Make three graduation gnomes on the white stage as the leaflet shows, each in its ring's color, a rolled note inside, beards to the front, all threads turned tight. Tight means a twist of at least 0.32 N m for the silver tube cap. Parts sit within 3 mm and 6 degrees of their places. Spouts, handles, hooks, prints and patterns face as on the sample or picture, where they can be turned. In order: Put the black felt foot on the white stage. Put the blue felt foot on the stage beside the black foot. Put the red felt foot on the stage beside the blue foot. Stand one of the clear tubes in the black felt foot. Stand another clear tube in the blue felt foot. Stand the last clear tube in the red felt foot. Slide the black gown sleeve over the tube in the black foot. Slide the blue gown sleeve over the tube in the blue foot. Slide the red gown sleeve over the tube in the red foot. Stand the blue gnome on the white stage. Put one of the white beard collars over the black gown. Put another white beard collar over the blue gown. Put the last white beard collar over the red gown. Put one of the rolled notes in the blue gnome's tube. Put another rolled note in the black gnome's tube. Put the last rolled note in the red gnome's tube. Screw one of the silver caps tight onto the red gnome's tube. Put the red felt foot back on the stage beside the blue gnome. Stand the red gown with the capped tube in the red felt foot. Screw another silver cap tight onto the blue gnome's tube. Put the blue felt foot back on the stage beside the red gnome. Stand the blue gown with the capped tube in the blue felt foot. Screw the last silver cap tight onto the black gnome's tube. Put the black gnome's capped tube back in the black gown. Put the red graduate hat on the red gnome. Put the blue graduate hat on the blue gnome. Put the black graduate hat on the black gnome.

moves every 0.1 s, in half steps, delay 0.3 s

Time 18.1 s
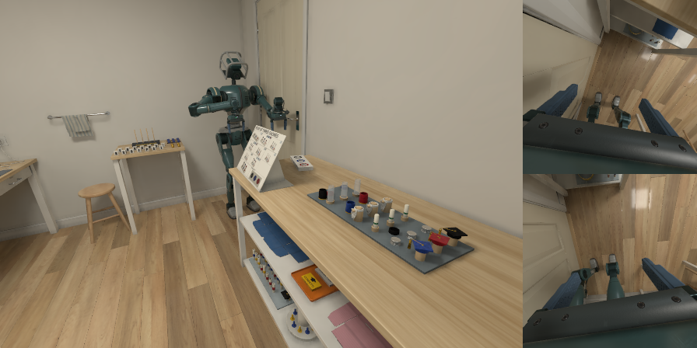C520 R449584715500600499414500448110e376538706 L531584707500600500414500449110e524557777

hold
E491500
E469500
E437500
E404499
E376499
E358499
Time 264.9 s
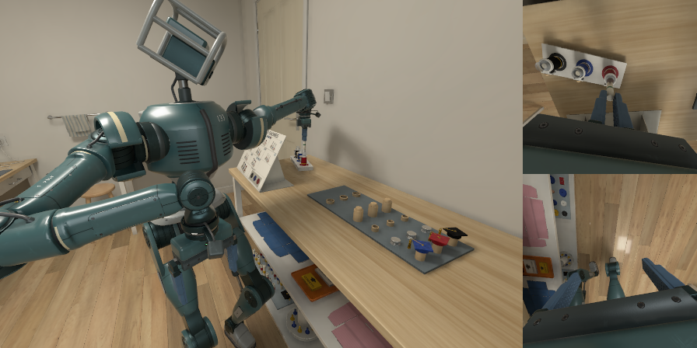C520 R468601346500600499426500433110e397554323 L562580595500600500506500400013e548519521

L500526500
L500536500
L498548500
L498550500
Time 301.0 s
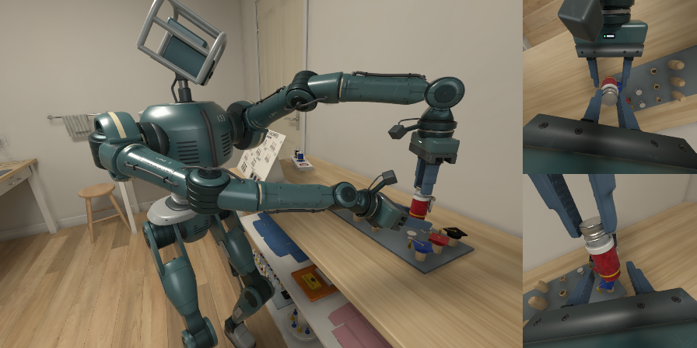C520 R595585375594535504505500400058e470554364 L592565376500600500519500598026e529508417

hold
L500498500e509490509
hold
hold
hold
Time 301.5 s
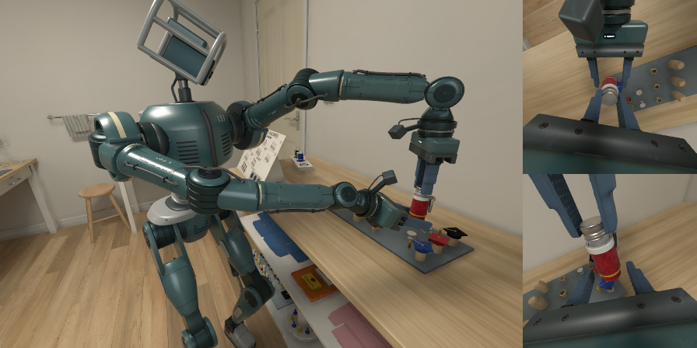C520 R595585375594535504505500400058e470554364 L592565376500600500519500598026e530507418

R495506505501500504500 L496512503500494500500
R489516509501500508500 L489526509500484500500e478498483
R480530514498500514500 L480546514500470500500e461504471
R474546517497500520500 L473566519500460500500e452514462
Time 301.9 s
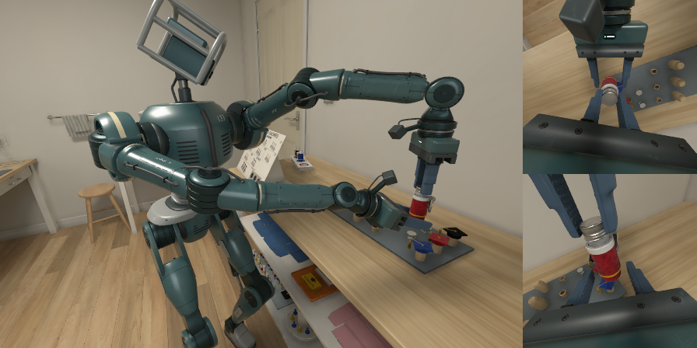C520 R595585375594535504505500400058e470554364 L592565376500600500519500598026e531506419

R471562521499500522500 L469586522500454500500e452522462
R469574522499500524500 L469598524502452500500e462526469
R471578522499500522500 L473600523502456500500
R475576519500498518500 L478596517500464500500
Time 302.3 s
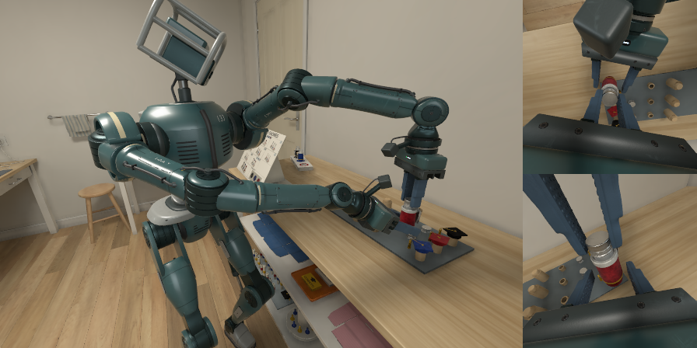C520 R590592378589545504504500400058e469554363 L587577379500600500495500600026e523507414

R484564512500498512500 L484578512500476500500
R491550507499500508500 L489558507500486500500
R496534503 L496536503500494500500
R498522502 L498524502500498500500
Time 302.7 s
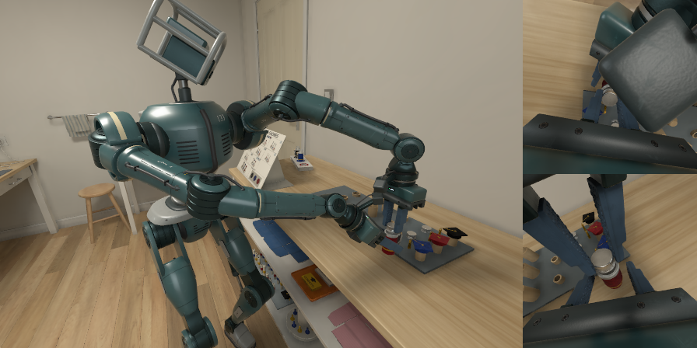C520 R585609382581558504505500400058e469557365 L582598384500600500466500594026e518513408

R500512500 L500514500
R500508500 L500506500
hold
hold
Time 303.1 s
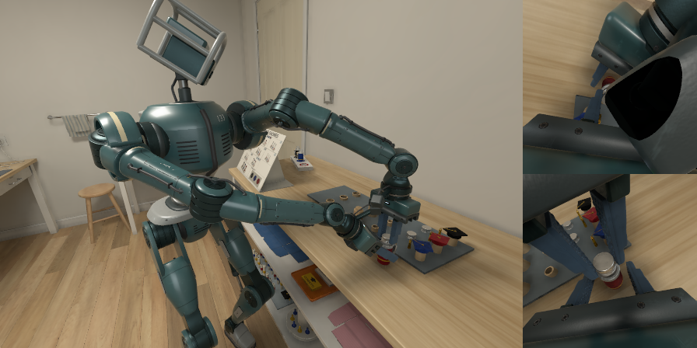C520 R584615383580560504505500400058e470561368 L581605384500600500462500592026e518518407

hold
R498506498500500500488 L500502500
R497510496500500500483
R497508496
hold
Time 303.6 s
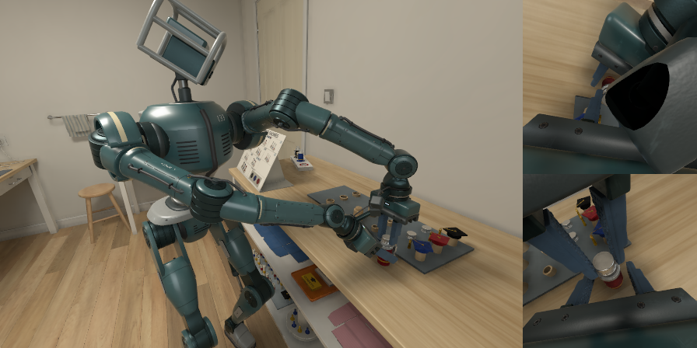C520 R584616383580560504505500400058e470561368 L581606384500600500462500592026e518518407

hold
R500500500500500500485
hold
hold
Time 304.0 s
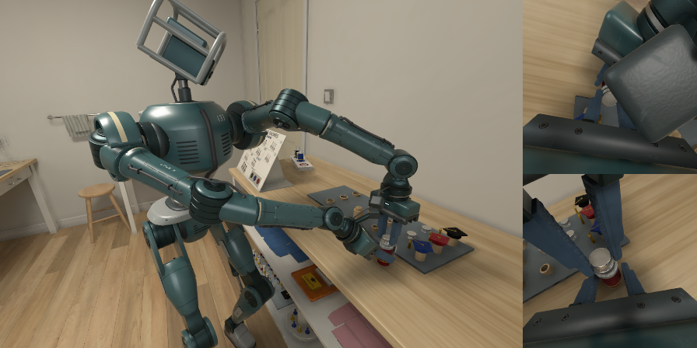C520 R583618382580560504505500400041e469562368 L581606384500600500462500592026e518518407

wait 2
R500500500500500500490
hold
R500502500 L500500500
L500498500
R500504500 L500496500
L500494500
R500506500 L500492500
